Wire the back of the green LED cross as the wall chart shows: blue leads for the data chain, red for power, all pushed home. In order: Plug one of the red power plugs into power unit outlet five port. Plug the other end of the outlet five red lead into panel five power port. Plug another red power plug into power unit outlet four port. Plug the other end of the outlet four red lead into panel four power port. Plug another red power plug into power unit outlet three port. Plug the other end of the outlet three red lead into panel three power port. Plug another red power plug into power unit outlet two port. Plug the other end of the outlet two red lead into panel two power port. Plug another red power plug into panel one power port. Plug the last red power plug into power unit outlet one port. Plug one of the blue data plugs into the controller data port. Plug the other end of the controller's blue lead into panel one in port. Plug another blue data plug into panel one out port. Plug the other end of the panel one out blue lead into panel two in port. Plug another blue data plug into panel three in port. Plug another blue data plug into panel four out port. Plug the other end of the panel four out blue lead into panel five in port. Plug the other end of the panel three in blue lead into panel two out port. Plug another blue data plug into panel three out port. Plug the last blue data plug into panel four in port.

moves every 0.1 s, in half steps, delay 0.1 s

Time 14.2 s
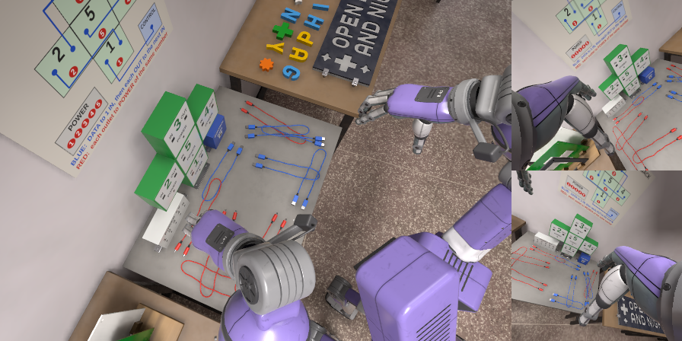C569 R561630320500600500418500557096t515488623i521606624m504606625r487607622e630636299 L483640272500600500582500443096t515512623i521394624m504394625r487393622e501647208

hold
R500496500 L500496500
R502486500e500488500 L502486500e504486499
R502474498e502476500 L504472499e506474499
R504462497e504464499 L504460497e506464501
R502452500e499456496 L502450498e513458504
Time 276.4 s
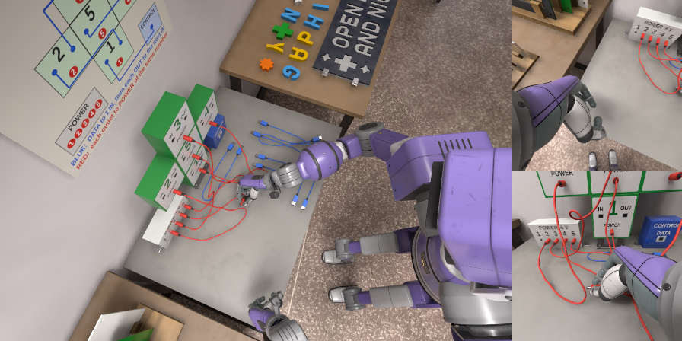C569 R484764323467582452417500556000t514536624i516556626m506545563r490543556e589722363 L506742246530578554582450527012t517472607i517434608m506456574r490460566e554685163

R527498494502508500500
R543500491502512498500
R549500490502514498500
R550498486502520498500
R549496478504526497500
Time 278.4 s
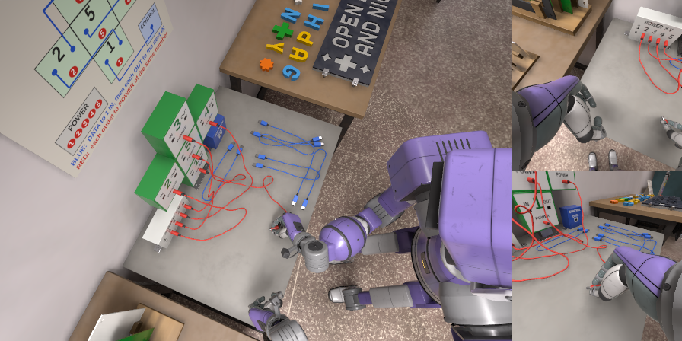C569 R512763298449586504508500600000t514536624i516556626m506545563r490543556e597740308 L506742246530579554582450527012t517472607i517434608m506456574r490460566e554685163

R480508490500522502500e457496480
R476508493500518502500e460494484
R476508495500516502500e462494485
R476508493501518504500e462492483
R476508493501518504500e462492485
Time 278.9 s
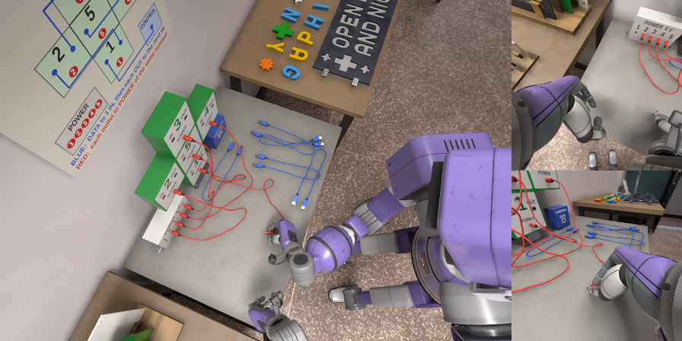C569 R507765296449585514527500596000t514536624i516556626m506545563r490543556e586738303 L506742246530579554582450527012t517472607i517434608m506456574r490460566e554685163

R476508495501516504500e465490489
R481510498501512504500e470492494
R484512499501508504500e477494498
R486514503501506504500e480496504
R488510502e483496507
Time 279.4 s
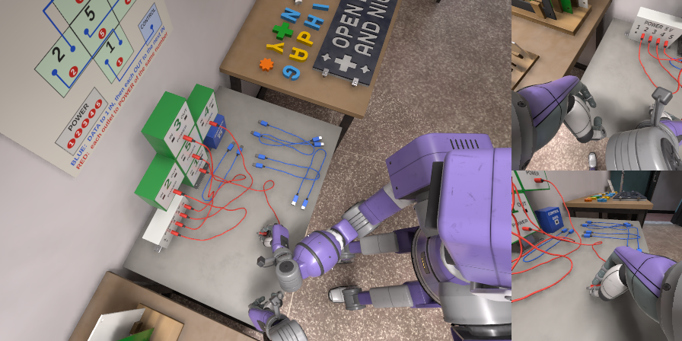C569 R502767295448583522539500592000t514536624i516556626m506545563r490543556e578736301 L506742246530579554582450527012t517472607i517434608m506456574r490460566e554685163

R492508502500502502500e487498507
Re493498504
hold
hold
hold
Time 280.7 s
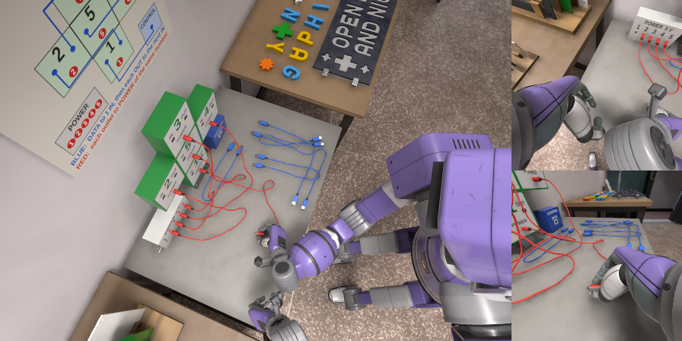C569 R500769295447582523541501591004t514533625i516559626m506545563r490543556e575736302 L506742246530578554582450527012t517472607i517434608m506456574r490460566e554685163

Rt501493500i499507500m500499507r500498506
Rt501497500i499503500m500499504r500498506
Rm500498505r500499505
Rm500499504
R500498500r500500502
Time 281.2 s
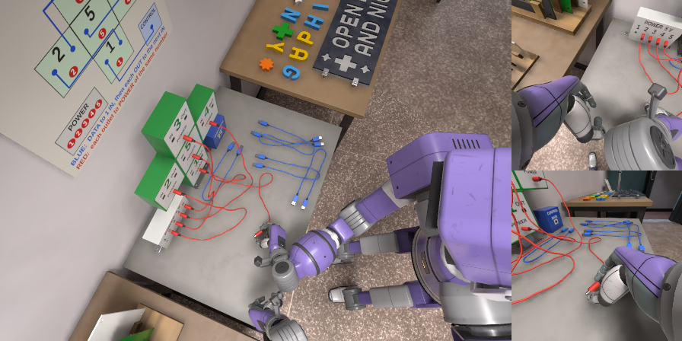C569 R500769295447582523541501591014t515526624i515567626m507543569r490540564e575736302 L506742246530578554582450527012t517472607i517434608m506456574r490460566e554685163

R502492502500498500500t500502500m500501504
R505484503500496498500t501503500i501495499
R507474505500496498500t501507499i502491498m500501500r500501498e512504500
R507470507500494498500t500500501i500501500m500501501r500500501e518504490
R507468507499494496500i499504501r500500501e520504488
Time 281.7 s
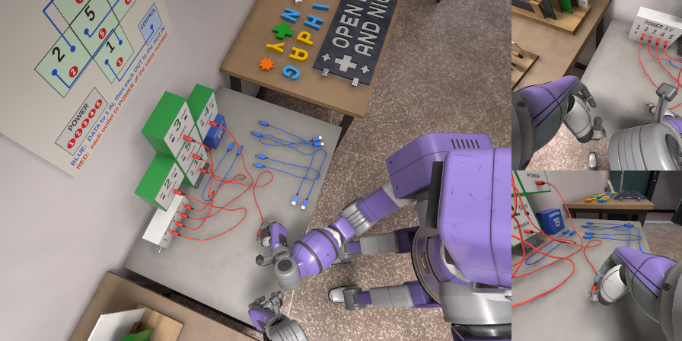C569 R501765296448582521539501592007t516530624i516561624m507543573r490540565e576736303 L506742246530578554582450527012t517472607i517434608m506456574r490460566e554685163

R507470507499494496500e516502491
R505478503500496498500t500499500e511502494
R504486501e507502496
Re504502497
hold
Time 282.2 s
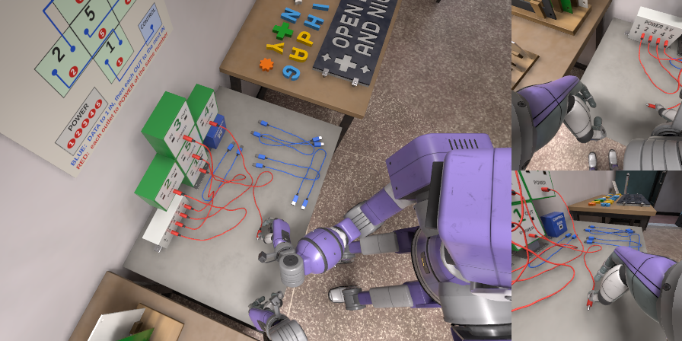C569 R502759297449584519535501594013t515527625i515566626m507544574r490540566e580737301 L506742246530578554582450527012t517472607i517434608m506456574r490460566e554685163

hold
R499496494498492500500 L507502496495514503500
R500494488494486501500e504502518 L517506493489528508500
R502492481492480502500e502504530 L526508489484542513500
R504490479490478502500e501504535 L530510488483550516500
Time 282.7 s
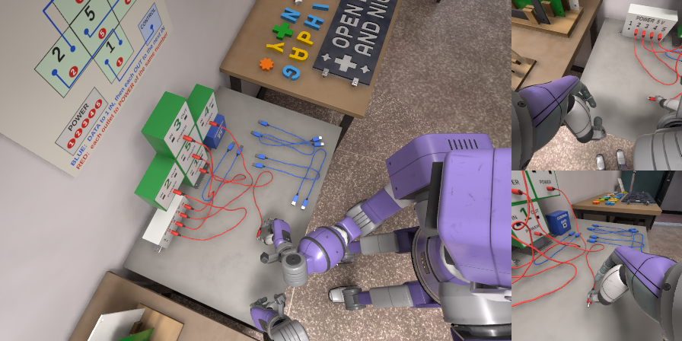C569 R502758295447584513529503596013t515527625i515566626m507544574r490540566e581737302 L509743244534582546587454518012t517472607i517434608m506456574r490460566e554685162

R503488477490476502500e506504527 L532512487481554518500
R503488475490476502500e510504520 L532512487484554520500
R503490475490474500500 L534512487484554522500
R501490475490474500500 L536510487486552523500
R501488475488474500500 L536510487489552525500
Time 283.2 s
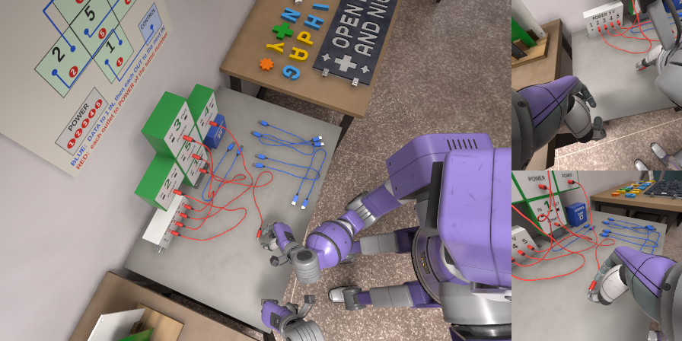C569 R503755288445584494507512599013t515527625i515566626m507544574r490540566e582738308 L517746240532594515593471478012t517472607i517434608m506456574r490460566e557683160

R501488475487474498500 L536512487491552524500e526490476
R503488477489476498500 L534512487493550526500
R503490477489476498500e497500523 L534512487495550526500
R503490477489476498500e493500526 L534512487497548525500
R500488480491476498500 L532510487499544525500
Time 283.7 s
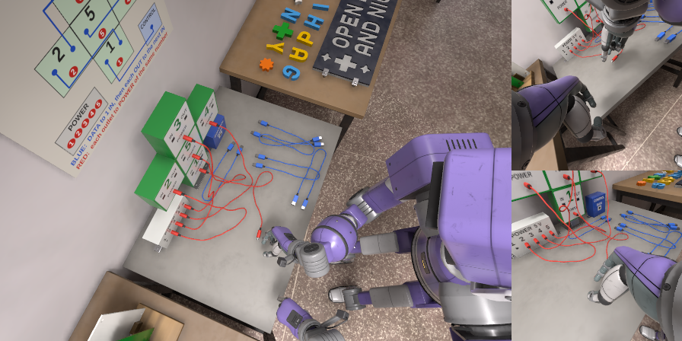C569 R504752281450582473485522596013t515527625i515566626m507544574r490540566e584739312 L526749235511599497578489439012t517472607i517434608m506456574r490460566e564681154

R501492484493482497500 L525508491500532518500
R500496488494488499500 L517506493500522512500
R501498494 L507504496501512506500
hold
hold
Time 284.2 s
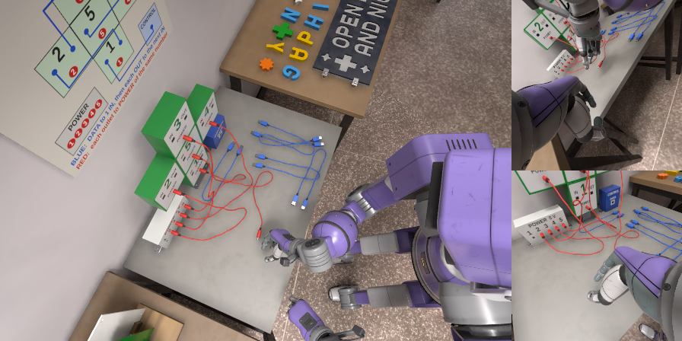C569 R504751277455581463474527593013t515527625i515566626m507544574r490540566e583739315 L530751234497600496563499423012t517472607i517434608m506456574r490460566e572680149

hold
B501498498
B502494490
B503488479
B504481467
B505476458
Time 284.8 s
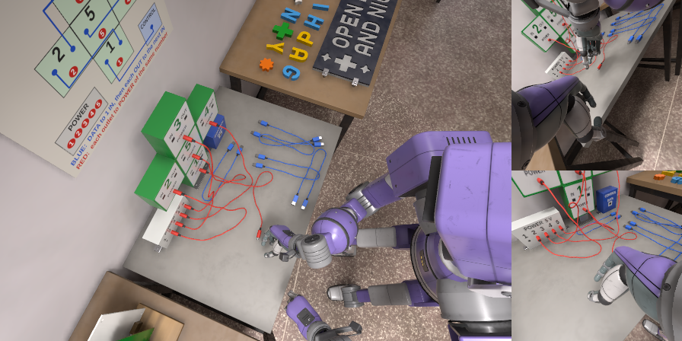C569 R504750282454581465477527593013t515527625i515566626m507544574r490540566e584739318 L528751238498600496561499421012t517472607i517434608m506456574r490460566e567680153

L500500502 B506471450
B507467444
B507464439
B507464437
B507464437
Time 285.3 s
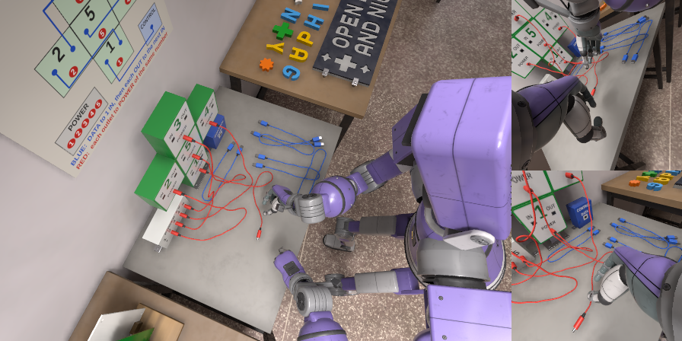C569 R505751319448581474494527596013t515527625i515566626m507544574r490540566e591739339 L520751271497600497545498411012t517472607i517434608m506456574r490460566e543680180

B507465440
B506467443
B506471449
B505476458
B504481467
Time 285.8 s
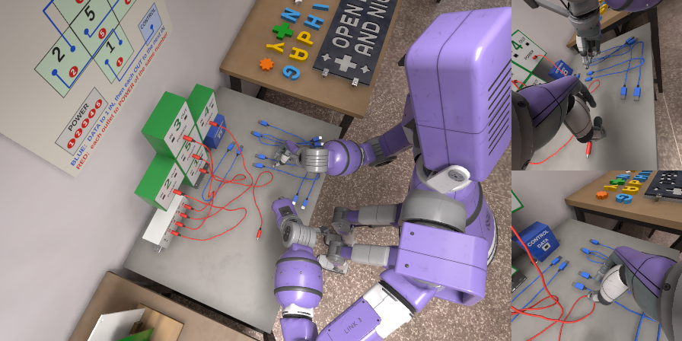C569 R515751359444581486515527595013t515527625i515566626m507544574r490540566e603739361 L520751309496600497525498403012t517472607i517434608m506456574r490460566e522680215

R500500498 B503487477
B502494489
hold
hold
hold
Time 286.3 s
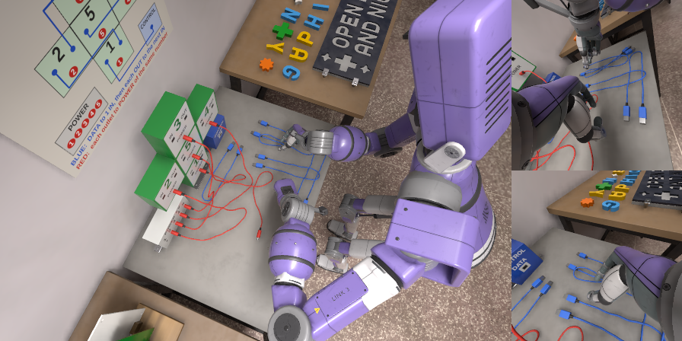C569 R520751372443581490522527594013t515527625i515566626m507544574r490540566e608739367 L521751322496600497518498402012t517472607i517434608m506456574r490460566e517680228

hold
R500500498498496500500 L502502498500514498500
R498498492496492501500 L502506489499532496500
R498498488496488499500 L501506485499546496500
R498496488496484499500 L501506484499554494500
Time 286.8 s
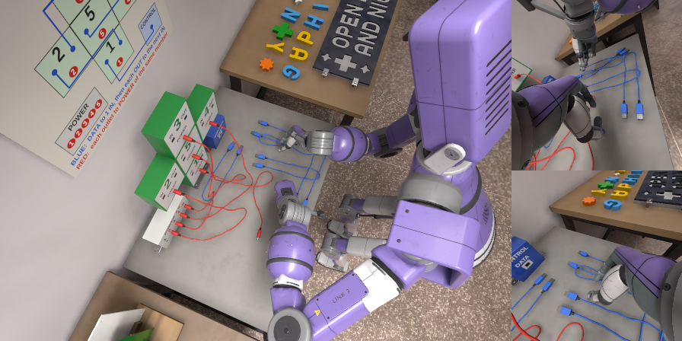C569 R520750371443581487519528594013t515527625i515566626m507544574r490540566e608739367 L522751321497600498508498400012t517472607i517434608m506456574r490460566e517678227

R496496489494482499500 L501508484497558495500
R495496487494482499500 L501508484497560495500
R495496487494484499500 L503508485497560495500
R497496486494484499500 L503508485497560495500
R497498486494484499500 L503508483495560495500
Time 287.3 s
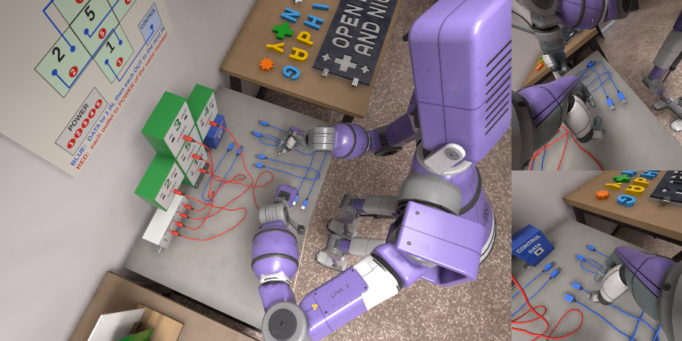C569 R519749367446581475505533594013t515527625i515566626m507544574r490540566e608738369 L522753316500600496457496410012t517472607i517434608m506456574r490460566e513673231

R496498489494484499500 L505508483493562495500
R496496489494484499500e496496521 L505508483493560495500e480504543
R495496487494482499500e494494530 L503508483493560497500
R495496487493482497500e492494530 L503508483494560499500
R497496486493482497500e491494526 L503510483494560499500
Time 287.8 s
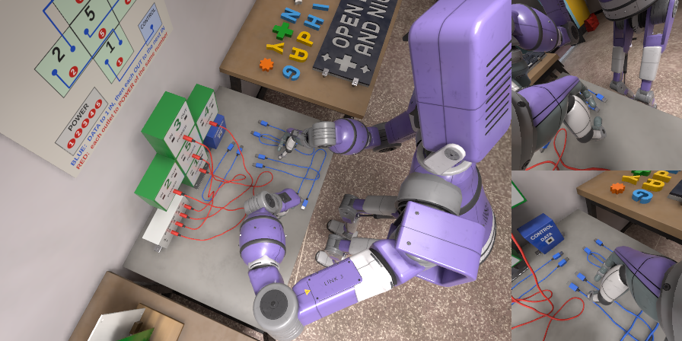C569 R518749363452579463492538592013t515527625i515566626m507544574r490540566e608738373 L523755311500600491416495445012t517472607i517434608m506456574r490460566e509674240

R498496488495484497500e493492526 L494510483489558498500
R496496491496486499500e493492524 L482512483485554497500
R496498493e494492522 L458516484474548495500
R499500496498494498500e496494519 L436524484464542495500
R500500498e496496513 L418524486456536497500
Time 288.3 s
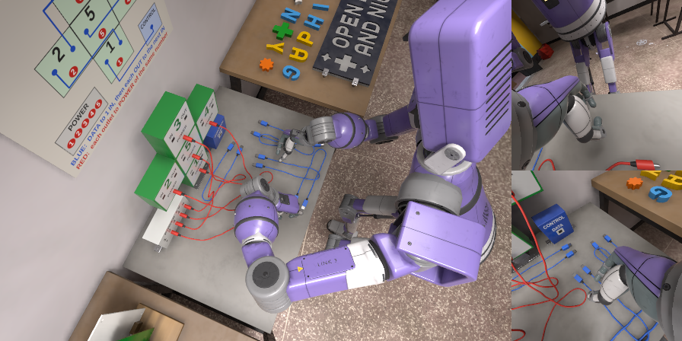C569 R517748360458579454481542589013t515527625i515566626m507544574r490540566e606736379 L519759306497598480400495494012t517472607i517434608m506456574r490460566e504676255

L416524486455532499500
L433518491464524501500
L456512495476516503500
L477506497486508503500
hold
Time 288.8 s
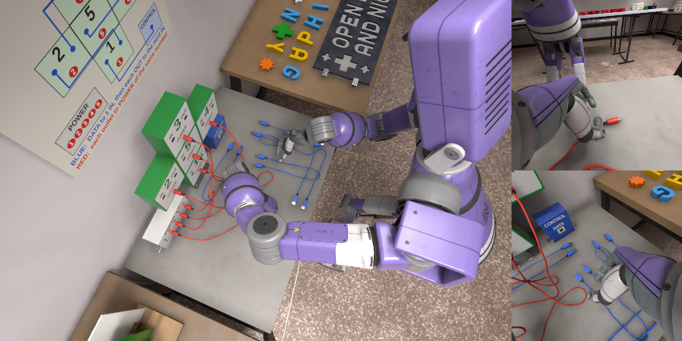C569 R517748360460579453480542588013t515527625i515566626m507544574r490540566e605735381 L501763302491587452402501520012t517472607i517434608m506456574r490460566e504682279

hold
hold
hold
hold
L499502496
hold
